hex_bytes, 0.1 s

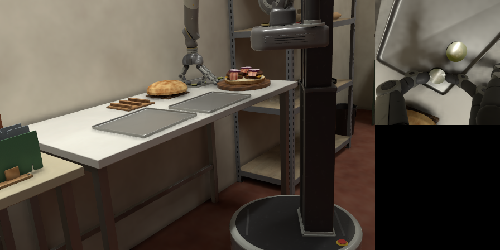R 7 393 2156, -1 100 1, 97 1 -24, 32, tips 0 -29 158, 30 125 157, 0 27 160, -30 124 157. Base. Camera 1252, -2 28 96, 100 8 0

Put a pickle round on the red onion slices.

800800800800800800E488008117F78007D98218007F07FA8007D8821800800800
